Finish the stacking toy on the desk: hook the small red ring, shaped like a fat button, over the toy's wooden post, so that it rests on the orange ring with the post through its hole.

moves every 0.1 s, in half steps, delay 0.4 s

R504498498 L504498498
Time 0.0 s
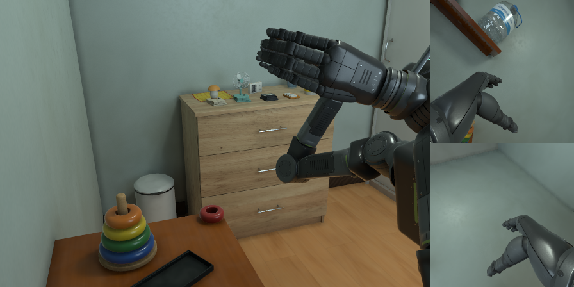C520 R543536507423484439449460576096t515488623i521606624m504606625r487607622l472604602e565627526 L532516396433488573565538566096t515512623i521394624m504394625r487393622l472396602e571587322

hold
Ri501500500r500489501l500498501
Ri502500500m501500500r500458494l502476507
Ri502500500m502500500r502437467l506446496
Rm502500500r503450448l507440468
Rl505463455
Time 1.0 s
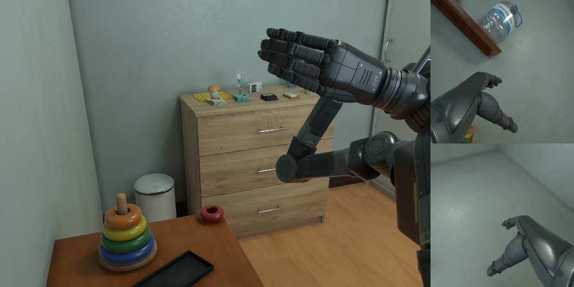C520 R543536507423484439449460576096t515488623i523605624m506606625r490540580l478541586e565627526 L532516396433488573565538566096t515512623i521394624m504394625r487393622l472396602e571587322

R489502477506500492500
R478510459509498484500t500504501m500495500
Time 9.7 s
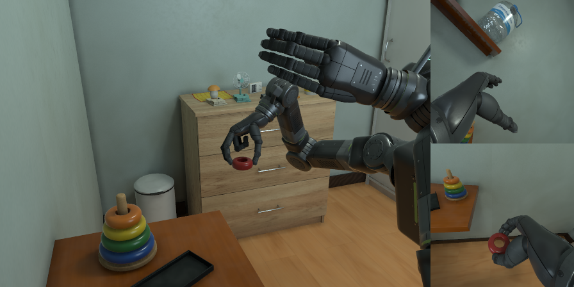C520 R518598478493587451401500514049t515515624i524579625m506579625r490542556l478542551e575618537 L532516396433488573565538566096t515512623i521394624m504394625r487393622l472396602e571587322

hold
hold
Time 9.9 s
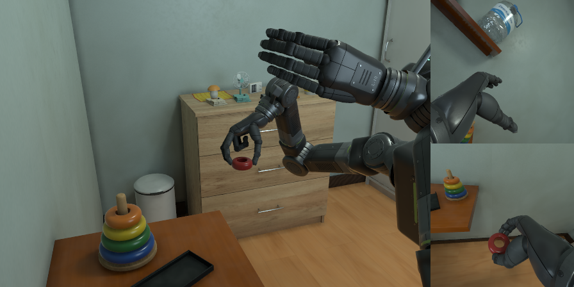C520 R518598478493587451401500514049t515515624i524579625m506579625r490542556l478542551e571621534 L531516396433488573565538566096t515512623i521394624m504394625r487393622l472396602e571587322

R495490489
R485482477e496462512
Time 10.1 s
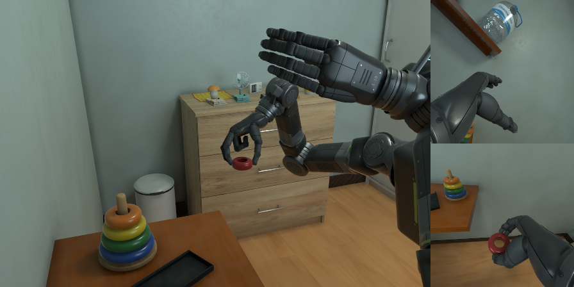C520 R518598478493587451401500514049t515515624i524579625m506579625r490542556l478542551e571621534 L532516396433488573565538566096t515512623i521394624m504394625r487393622l472396602e571587322

R471472461e486440512
R460466450500502500500e474430505
R451462442
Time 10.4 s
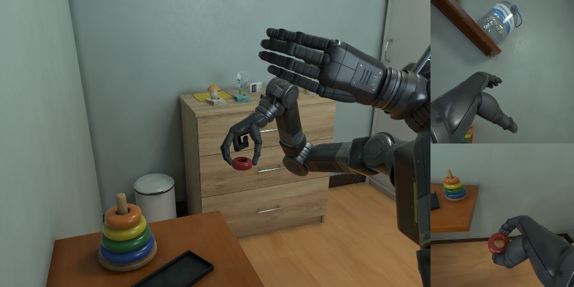C520 R518598478493587451401500514049t515515624i524579625m506579625r490542556l478542551e571621534 L532516396433488573565538566096t515512623i521394624m504394625r487393622l472396602e571587322

R447460436497504500500t502518497r500501500
R443458429e416474436
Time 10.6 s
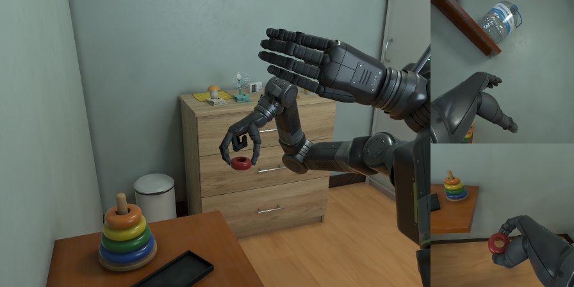C520 R516596476493587452401500513049t515515624i524579625m506579625r490542556l478542551e571618535 L532516396433488573565538566096t515512623i521394624m504394625r487393622l472396602e571587322

R440456423499502502500e419468431
R438456422
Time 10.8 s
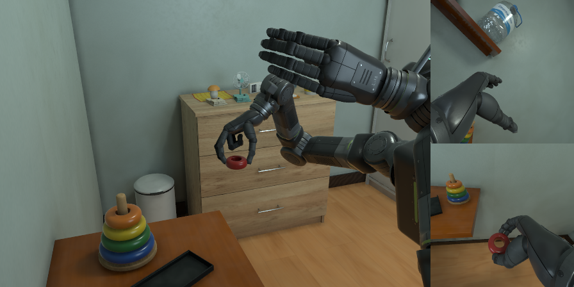C520 R512594472494587452401500514049t515515624i524579625m506579625r490542556l478542551e568611535 L532516396433488573565538566096t515512623i521394624m504394625r487393622l472396602e571587322

R438458419499502502500e434462424
R436462421499504502500e446458428
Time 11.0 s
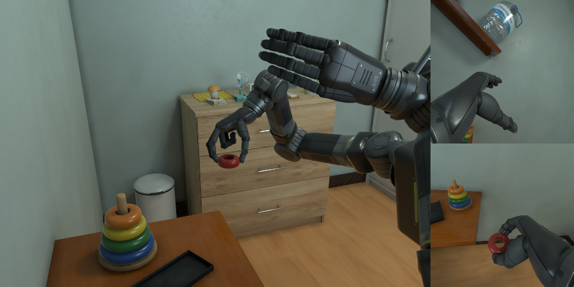C520 R507590466493587452401501515049t515515624i524579625m506579625r490542556l478542551e561607531 L532516396433488573565538566096t515512623i521394624m504394625r487393622l472396602e571587322

R436462421e452460427
R436466421499504502500
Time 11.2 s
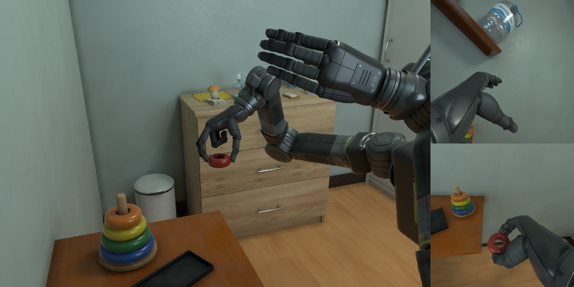C520 R501586459493587451401501515049t516515624i524579625m506579625r490543556l478542551e553604524 L531516396433488573565538566096t515512623i521394624m504394625r487393622l472396602e571587322

R433470419
R433472419
